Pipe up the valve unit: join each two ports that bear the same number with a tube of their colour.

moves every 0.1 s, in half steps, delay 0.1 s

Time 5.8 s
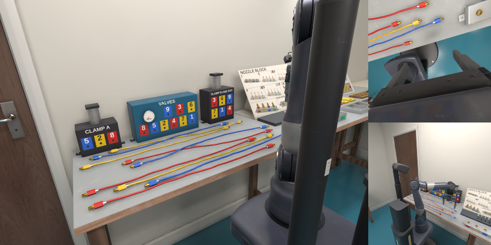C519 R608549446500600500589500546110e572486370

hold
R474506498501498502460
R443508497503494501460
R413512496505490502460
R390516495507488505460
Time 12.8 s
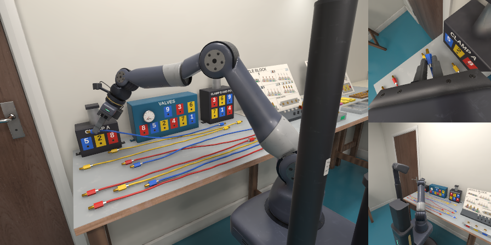C519 R413559433436576493490501600015e526505402

R550394458500512500500
R560400464501518502500
R571410475500522500500
R586428498500524500500
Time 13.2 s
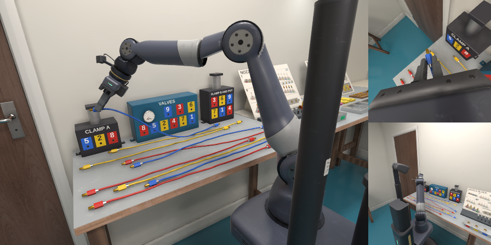C519 R425537425435576500501500600015e540495394

R599452530500528500500
R604478555500532500500
R601500570499534498500
R598516578499534498500
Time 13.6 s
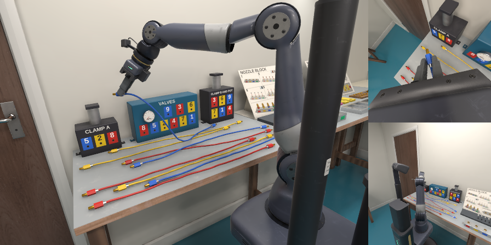C519 R447528433437576515523500597015e558488387

R596528582500536500500
R593536581502538499500
R591544577502538499500
R589550574500538500500
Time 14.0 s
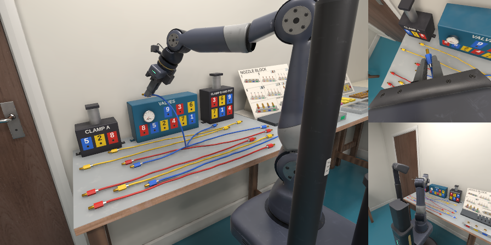C519 R467535450443576531549501587015e569486384

R591556573500538500500
R589560569502536499500
R585564567502534499500
R584568565500532500500
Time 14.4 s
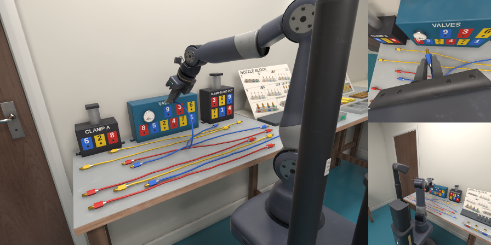C519 R486548465454576546571501571015e574486381

R582574564500530500500
R576576563500528500500
R570580564499526498500
R560584567501520497500
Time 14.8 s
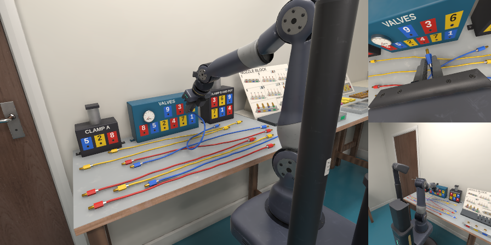C519 R504564479465576555585501553015e572486384

R544588567502512499500
R525578562
R505560550500502500500
R495536532
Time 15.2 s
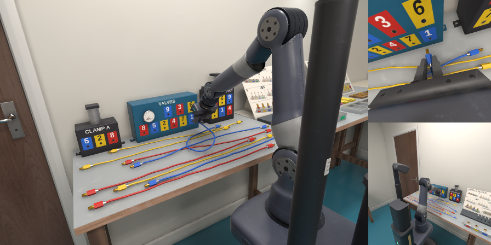C519 R512581493469576557589501546015e565488397

R496514514
hold
hold
hold
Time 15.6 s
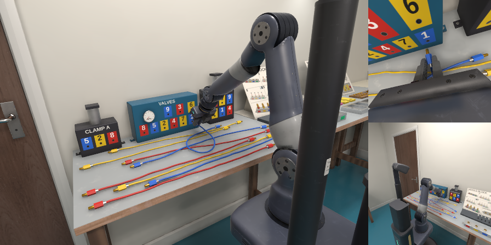C519 R511585496470576558589501546015e562490403

hold
R499500498
hold
hold
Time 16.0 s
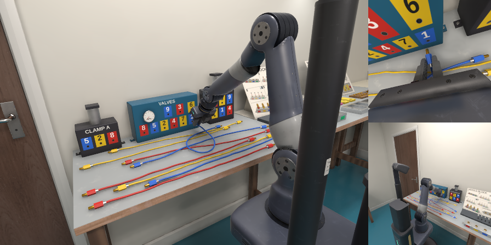C519 R511585496470576557589501546015e562490403

hold
hold
hold
hold
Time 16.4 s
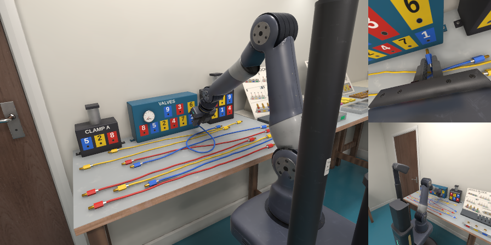C519 R511585496470576557589501546015e562490403

R502500508
R504500519
R503498521
R501496518
R497498515
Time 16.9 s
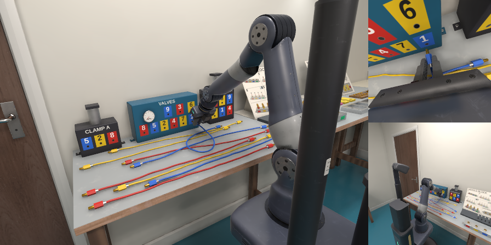C519 R511585499470576557589501546015e562491405

R496500514
R495500512
R494498510
R492498514
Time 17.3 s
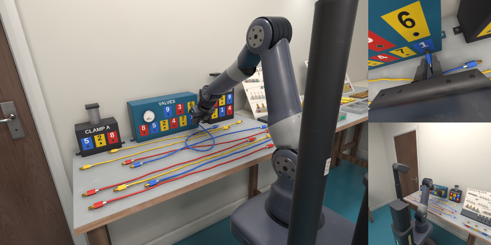C519 R510585502470576557589501546015e561492408

R492498518
R489498522
R487498526
R485500531
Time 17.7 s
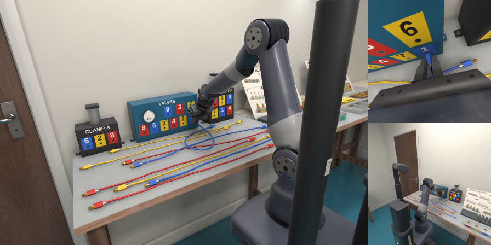C519 R509585505470577556589501546015e559493410

R486500528
hold
hold
R492500518
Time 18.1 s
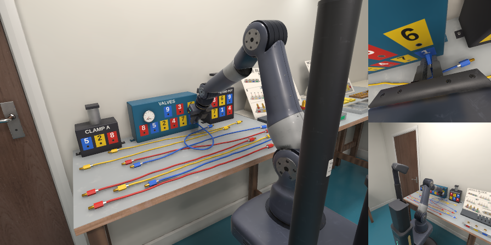C519 R508585505471578555589501546015e559493411

R496500509
R501500502
R506500494
R505498493
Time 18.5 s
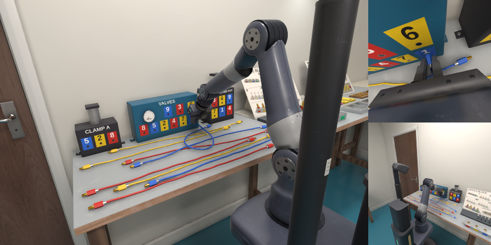C519 R508585505470577557589501546015e559493410

hold
hold
hold
hold
